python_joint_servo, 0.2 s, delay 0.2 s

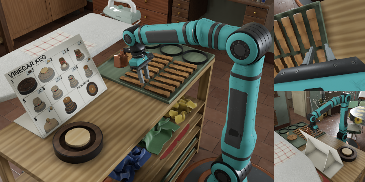R joints 5 1 110 -2 85 -7, 580 -52 65, -27 -1 -96, -5 100 0, 35. Camera -172 965 938, 49 -63 -60, -79 -62 0
arm.servo_j([0.085, 0.010, 1.923, -0.036, 1.482, -0.131])
arm.gripper.move(0.035)

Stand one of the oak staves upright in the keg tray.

arm.servo_j([0.088, 0.013, 1.923, -0.039, 1.480, -0.142])
